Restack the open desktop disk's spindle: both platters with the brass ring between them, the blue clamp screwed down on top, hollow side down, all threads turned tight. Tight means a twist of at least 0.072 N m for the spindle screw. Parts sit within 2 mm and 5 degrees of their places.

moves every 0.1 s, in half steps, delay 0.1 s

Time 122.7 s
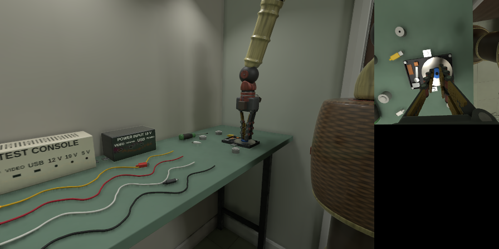C511 R568558460500600500577500436014e598393430

R497498503502388501500
R496498501502388501500
R496498499501392498494
R497498497501410498500
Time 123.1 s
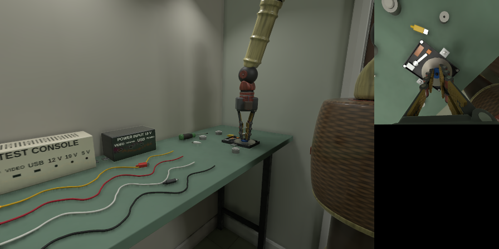C511 R567558460500600500599500513014e597393430

R499498497500432500500
R501498498499462502500
hold
hold
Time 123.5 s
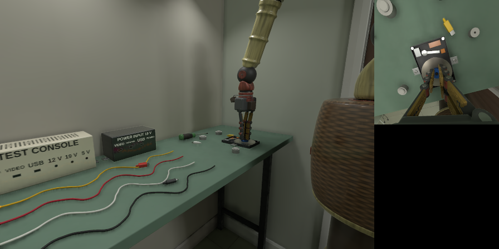C511 R567558460500600500585500552009e597393430

R502496501
R502496501500500500497
hold
hold
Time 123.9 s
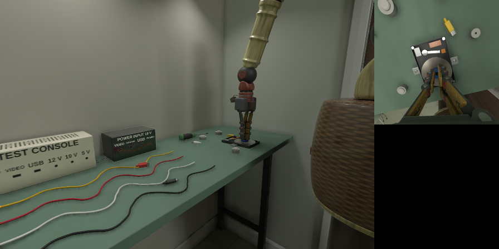C511 R567558460500600500585500552008e597393430

R504496501502526501500
R506496502500554500500
R506496500500582500500
R508496501499602502500
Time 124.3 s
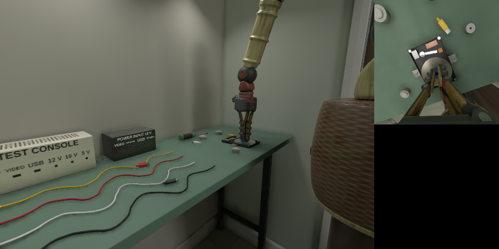C511 R567558460500600500596500528007e597393430

R509496499499610502500
R509496499500612500500
R508496496500612500500
R508496496500612500500
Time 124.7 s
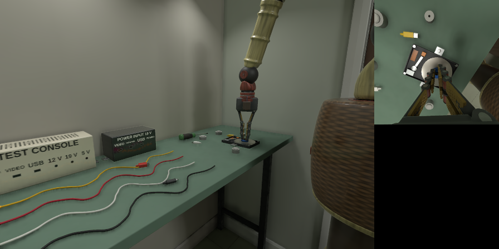C511 R568558460500600500587500450007e598393429

R506496496497612501500
R504496495497612501500
R504496495500612500500
R502496494500612500500
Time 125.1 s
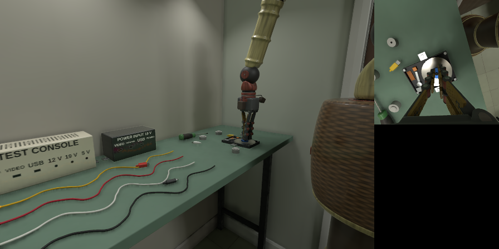C511 R569559459500600500522500402007e598393429

R500496494499612502500
R499496496499612502500
R498496495499612502500
R497496497499612502500
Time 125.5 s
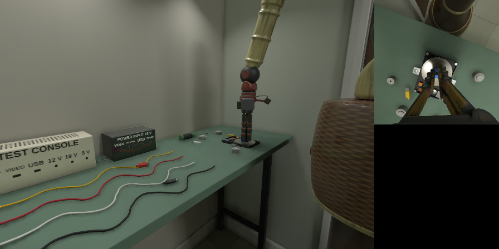C511 R569559457501600501443501418007e598393428

R497496497499612502500
R496496499499612502500
R496496501499614504500
R496496501499614504500
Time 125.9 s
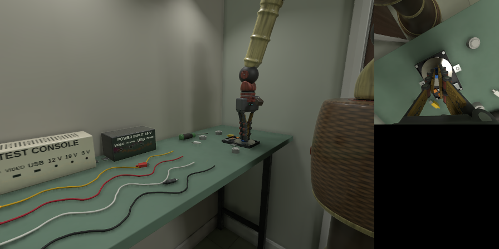C511 R568559457501600500401501486007e597393428

R497496503499612502500
R497496503500612500500
R498496506502612501500
R498496506501612503500
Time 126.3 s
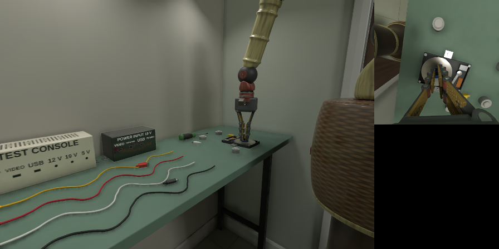C511 R567559457501600500423501564007e596393428

R500496506501612503500
R502496507499612502500
R502496507500612500500
R504496508500608500506
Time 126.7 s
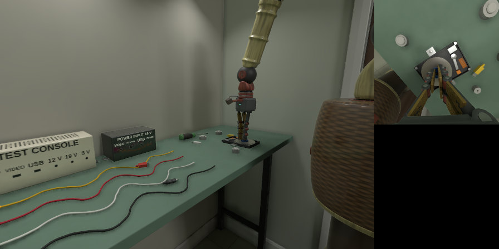C511 R566559458500600499495501600007e597393429

R504496506502592501500
R505496504502570501500
R504498501500538500500
hold
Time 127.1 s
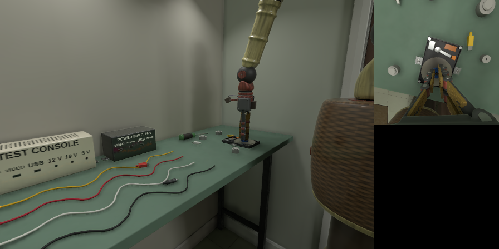C511 R566558459500600500553500585013e597393429

R503498499
hold
hold
hold
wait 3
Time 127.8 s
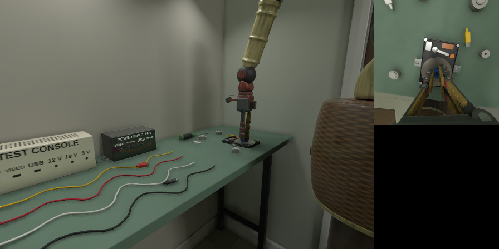C511 R566558459500600500555500584013e597393429

hold
R503498497500476500500
R502498494502446501500
R502498494502418501500
R502498494500400500500
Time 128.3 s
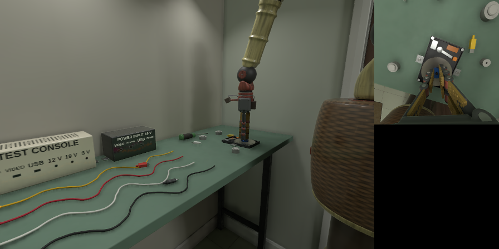C511 R566558459500600501522499598013e597393429

R502498494500390500500
R502498494500388500500
R505498493500388500500
R506498494500388500500
